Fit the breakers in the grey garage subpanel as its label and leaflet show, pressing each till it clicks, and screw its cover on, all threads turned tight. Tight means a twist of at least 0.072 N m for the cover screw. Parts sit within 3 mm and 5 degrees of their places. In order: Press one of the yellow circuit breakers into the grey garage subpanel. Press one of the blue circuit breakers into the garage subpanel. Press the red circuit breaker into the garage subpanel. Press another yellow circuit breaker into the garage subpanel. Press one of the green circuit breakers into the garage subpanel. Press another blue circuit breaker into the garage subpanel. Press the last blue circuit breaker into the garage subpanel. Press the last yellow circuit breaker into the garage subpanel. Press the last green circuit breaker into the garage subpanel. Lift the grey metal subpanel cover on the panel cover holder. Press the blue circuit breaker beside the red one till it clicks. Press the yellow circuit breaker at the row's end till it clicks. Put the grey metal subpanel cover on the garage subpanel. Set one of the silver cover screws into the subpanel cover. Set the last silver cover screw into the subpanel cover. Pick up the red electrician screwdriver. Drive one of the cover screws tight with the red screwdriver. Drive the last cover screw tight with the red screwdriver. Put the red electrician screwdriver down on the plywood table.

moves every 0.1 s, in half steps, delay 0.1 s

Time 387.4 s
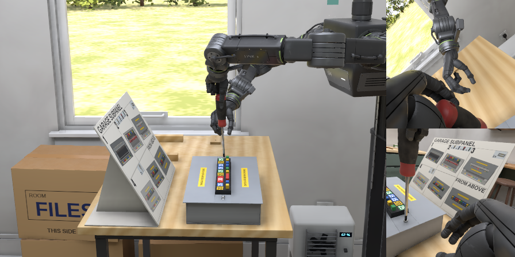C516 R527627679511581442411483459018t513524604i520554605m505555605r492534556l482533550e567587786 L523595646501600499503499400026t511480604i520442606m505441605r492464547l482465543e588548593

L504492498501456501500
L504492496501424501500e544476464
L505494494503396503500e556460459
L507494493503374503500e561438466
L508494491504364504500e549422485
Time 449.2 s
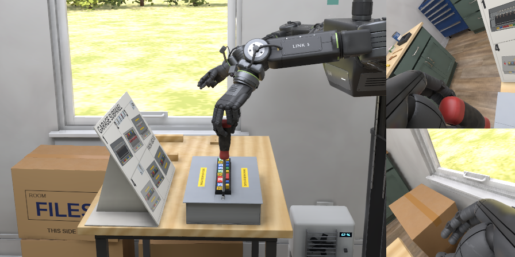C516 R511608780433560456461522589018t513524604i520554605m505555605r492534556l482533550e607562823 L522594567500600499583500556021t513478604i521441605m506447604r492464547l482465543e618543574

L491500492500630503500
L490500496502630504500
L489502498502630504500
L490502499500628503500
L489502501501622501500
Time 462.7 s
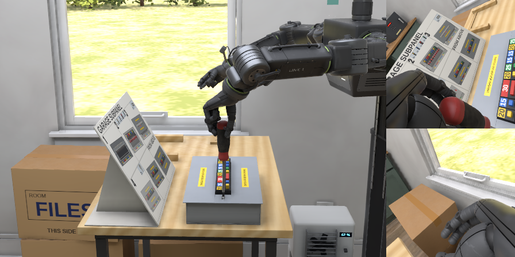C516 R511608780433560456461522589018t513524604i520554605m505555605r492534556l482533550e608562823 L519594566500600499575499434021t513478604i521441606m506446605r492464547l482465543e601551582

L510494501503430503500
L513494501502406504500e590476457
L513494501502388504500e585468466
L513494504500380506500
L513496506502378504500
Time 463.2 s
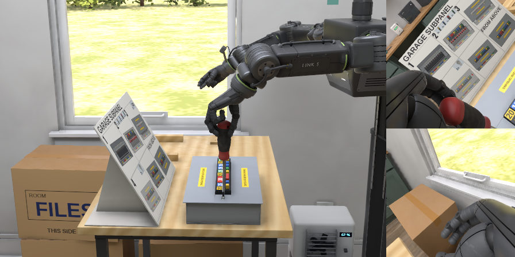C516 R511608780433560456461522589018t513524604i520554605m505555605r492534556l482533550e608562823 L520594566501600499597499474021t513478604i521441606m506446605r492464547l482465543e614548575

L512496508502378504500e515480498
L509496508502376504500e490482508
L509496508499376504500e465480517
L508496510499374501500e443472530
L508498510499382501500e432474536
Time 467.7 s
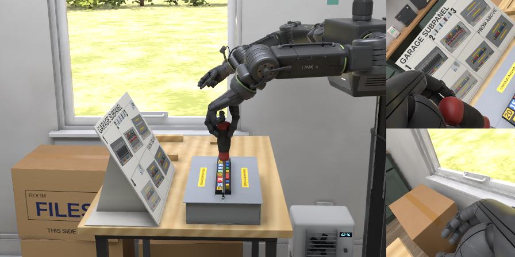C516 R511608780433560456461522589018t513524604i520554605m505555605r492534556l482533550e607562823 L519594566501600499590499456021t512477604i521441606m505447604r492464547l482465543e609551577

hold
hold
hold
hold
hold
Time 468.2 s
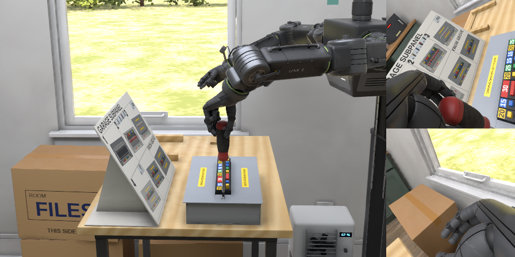C516 R511608780433560456461522589018t513524604i520554605m505555605r492534556l482533550e608562823 L519594566500600499572500431021t512477604i521441606m505446604r492464547l482465543e598552584

L501498501500494500500
L503494500500486500500
L506494500501472501500
L508494500501456501500
L511494499500430503500
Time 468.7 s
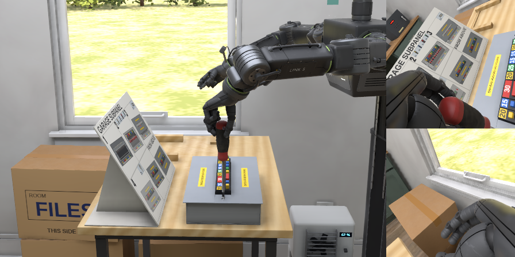C516 R511608780433560456461522589018t513524604i520554605m505555605r492534556l482533550e608562823 L518594566500600499577499436021t512477604i521441606m505446605r492464547l482465543e601551582

L513494501500408503500
L513494501502390504500e585472466
L513494504502382507500e564468477
L512496505500378506500e542470489
L512496508500376506500e515478498
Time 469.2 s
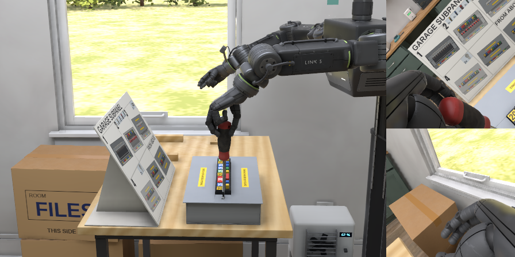C516 R511608780433560456461522589018t513524604i520554605m505555605r492534556l482533550e608562823 L521594566500600499600500499021t512477604i521441606m505446605r492464547l482465543e618546574

L509496508500376503500e489478509
L509496508500376503500e464474519
L508496510500376503500
L508496510499382501500
L506502508497414500500
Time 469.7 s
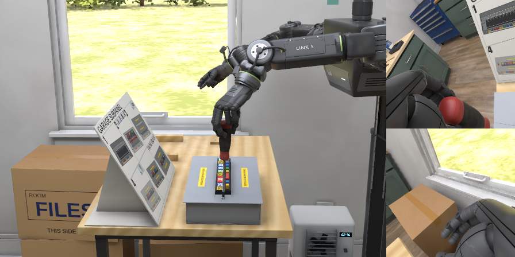C516 R511608780433560456461522589018t513524604i520554605m505555605r492534556l482533550e607562823 L522594567500600500569500572021t512477604i521441606m505446605r492464547l482465543e613541577

L503506503499460499500
L503506497499524499500
L500502492499578499500e546516477
L498502487499612501500
L495502487499628501500
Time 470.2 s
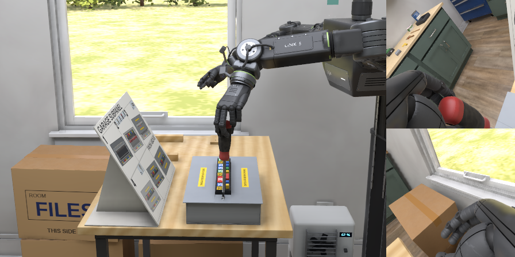C516 R511608780433560456461522589018t513524604i520554605m505555605r492534556l482533550e608562823 L522594568500600499566501575021t512477604i521441606m505446605r492464547l482465543e615542576

L491502489499636501500
L490502493500638503500
L488502495500638503500
L490502496502636504500
L489502498500632503500
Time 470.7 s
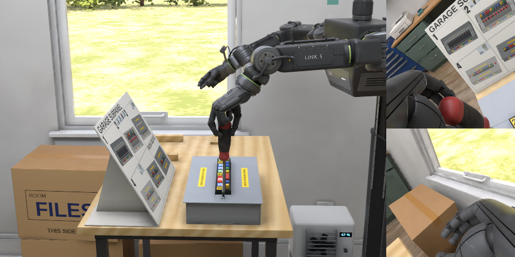C516 R511608780433560456461522589018t513524604i520554605m505555605r492534556l482533550e607562823 L521594566501600499600499494021t512477604i521441606m505447604r492464547l482465543e616549574

L489502498501626501500
L492500503501594501500
L497494506503552503500
L503494506503508503500e495494506
L507494504501474501500
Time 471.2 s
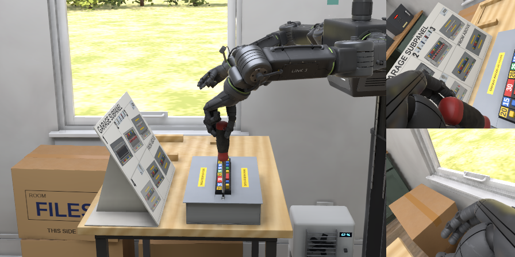C516 R511608780433560456461522589018t513524604i520554605m505555605r492534556l482533550e607562823 L518594566500600499577499436021t512477604i521441606m505446605r492464547l482465543e601552581

L510494501501442501500
L513494501501414501500
L513496501502394504500
L511496502500382506500e572470474
L512496505500378506500e550466486
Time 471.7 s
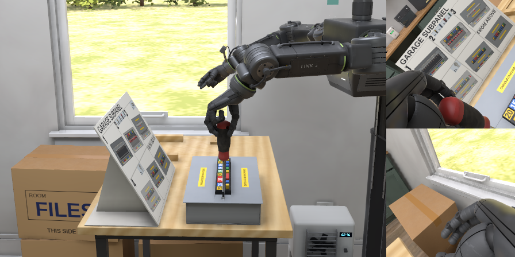C516 R511608780433560456461522589018t513524604i520554605m505555605r492534556l482533550e608562823 L520594566501600499595499470021t512477604i521441606m505446605r492464547l482465543e613549575

L513496506500376506500e522472496
L512496508502376504500t503481494i497516495m501506498e499480504
L509496508500376503500e474480514
L508494510500376503500e450474525
L506496511499376501500
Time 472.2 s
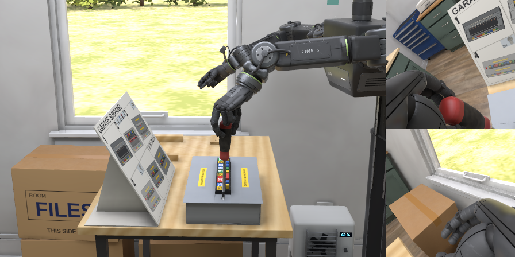C516 R511608780433560456461522589018t513524604i520554605m505555605r492534556l482533550e607562823 L522594567500600500583500556021t513477604i521441606m506447605r492464547l482465543e616543575

L506500508499404501500
L504506504499444499500
L501506499499506499500
L501504493499562499500
L498502487497604500500
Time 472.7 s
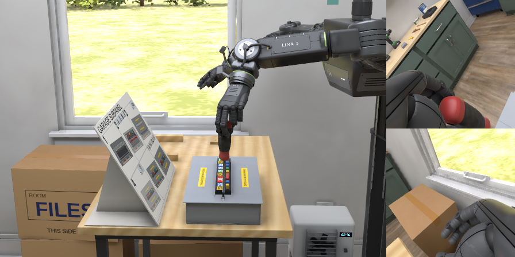C516 R511608780433560456461522589018t513524604i520554605m505555605r492534556l482533550e608562823 L522594568500600499552501585021t514478604i521441606m506447605r492464547l482465543e612542577

L496502486499626501500e558524472
L494502489499634501500
L491502492500638503500
L488502495500638503500
L487502496502638504500
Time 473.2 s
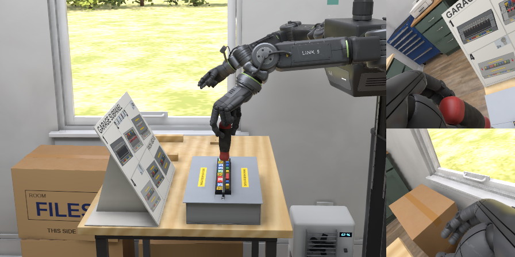C516 R511608780433560456461522589018t513524604i520554605m505555605r492534556l482533550e607562823 L521594567501600499596500527021t514478604i521441605m506447605r492464547l482465543e619546574

L489502498503634503500t501480493m500504498
L489504498501630501500
L490502502501608501500
L495502506501572501500
L499502507501538501500
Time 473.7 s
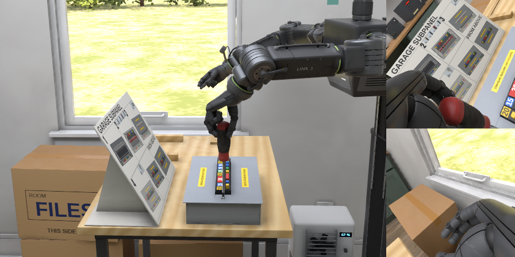C516 R511608780433560456461522590018t513524604i520554605m505555605r492534556l482533550e607562823 L519594565501600498583498444021t513478604i521441605m506446604r492464547l482465543e604551579

hold
hold
hold
hold
L503498500500496500500e501492499
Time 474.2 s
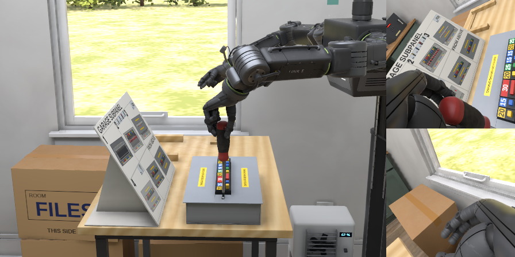C516 R511608780433560456461522589018t513524604i520554605m505555605r492534556l482533550e608562823 L518594566500600499573499431021t513477604i521441605m505446604r492464547l482465543e598553583

L504494501500488500500
L507494501501472501500
L507494501503456503500
L511494499503430503500
L513494501502406504500
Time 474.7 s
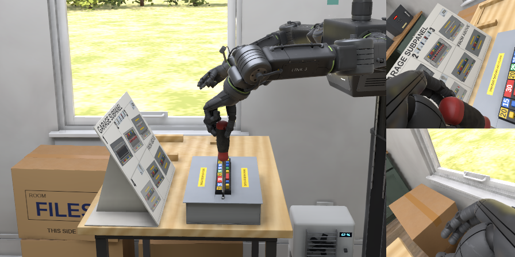C516 R511608780433560456461522589018t513524604i520554605m505555605r492534556l482533550e608562823 L519594566500600499580499440021t513477604i521441605m505446605r492464547l482465543e603551580

L513494501502390504500e585470466
L513494504500380506500e565464478
L513496506500378506500e542468489
L512496508502376504500e515480498
L510496509502376504500e490480508
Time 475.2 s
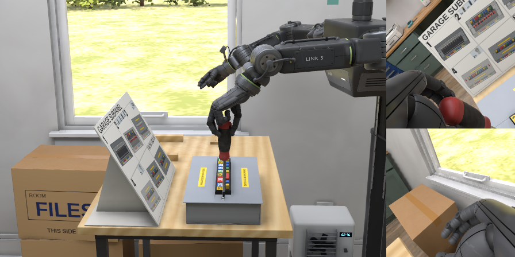C516 R511608780433560456461522589018t513524604i520554605m505555605r492534556l482533550e608562823 L521594566500600499599500515021t513477604i521441605m505446605r492464547l482465543e619545574

L509496508500376503500e464474519
L508496510499376501500
L506498508499382501500
L505502507497416500500
L503506503497460500500
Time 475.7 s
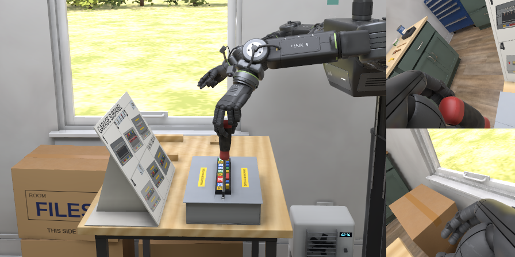C516 R511608780433560456461522590018t513524604i520554605m505555605r492534556l482533550e607562823 L522594568500600500563500578021t513477604i521441605m505446604r492464547l482465543e613541577

L503506497499524499500
L500504492499576499500e543518477
L498502487499612499500
L495500487499630501500
L492502490500636503500
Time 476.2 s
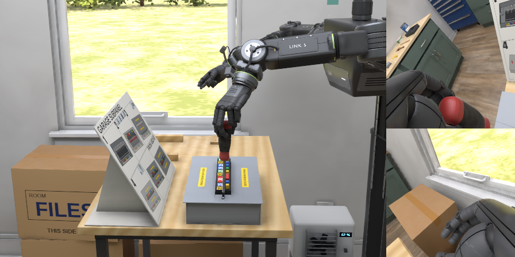C516 R511608780433560456461522589018t513524604i520554605m505555605r492534556l482533550e608562823 L522594567500600499578500563021t512477604i521441605m505446604r492464547l482465543e617544575

L491502492500638503500
L488502495500638503500
L488502495502636504500
L489502498501632501500e413528537
L487502499501626501500e377524561
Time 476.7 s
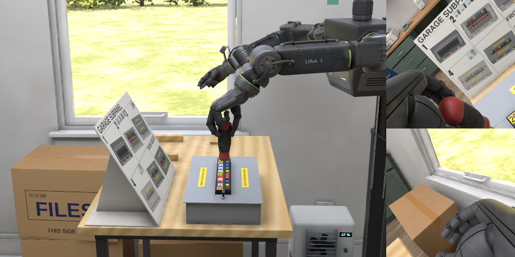C516 R511608780433560456461522589018t513524604i520554605m505555605r492534556l482533550e607562823 L520594566501600499597499477021t512477604i521441605m505446604r492464547l482465543e612550575

L492498503501596501500
L497494506503552503500
L503492506503508503500
L509494502501474501500
L510494501500442503500
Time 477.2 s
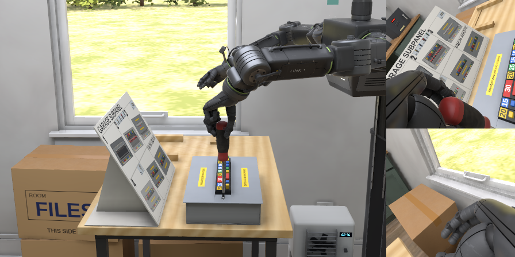C516 R510608780433560456461522589018t513524604i520554605m505555605r492534556l482533550e607562823 L518594566500600499576499436021t512477604i521441605m505446604r492464547l482465543e601551582

L511496499500414503500
L511494502502392504500e586474462
L511494502502382504500e574466475
L512494505502378507500
L513496506500378506500
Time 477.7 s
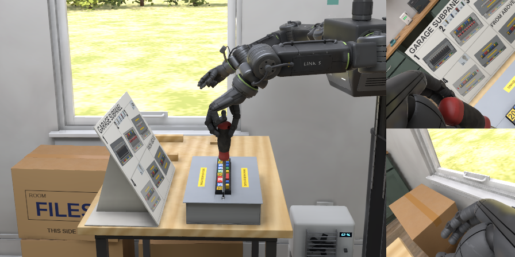C516 R511608780433560456461522589018t513524604i520554605m505555605r492534556l482533550e608562823 L520594566501600499599499486021t512478604i521441605m505446604r492464547l482465543e616548574

L512496508500376506500e499480504
L510496509500376503500
L508498510500374503500
L505498510500376500500
L506502508500404500500
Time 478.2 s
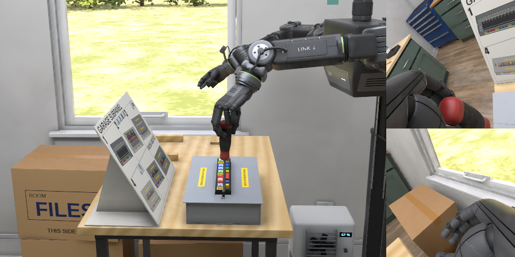C516 R511608780433560456461522589018t513524604i520554605m505555605r492534556l482533550e607562823 L522594567500600500572500569021t512477604i521441605m505446604r492464547l482465543e614542576

L504506504499446499500
L503506500497506500500e500500500
L501504493497562500500e536510481
L499502489497604500500
L496502486499626501500
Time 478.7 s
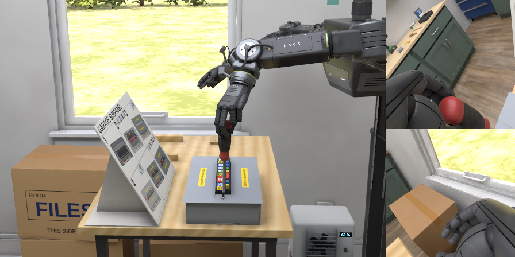C516 R511608780433560456461522589018t513524604i520554605m505555605r492534556l482533550e608562823 L522594568500600499562501578021t512477604i521441605m505446604r492464547l482465543e614543576

L492502488499634501500
L490502491500638503500
L488502495500638503500
L487502496502638504500
L489502498501634501500
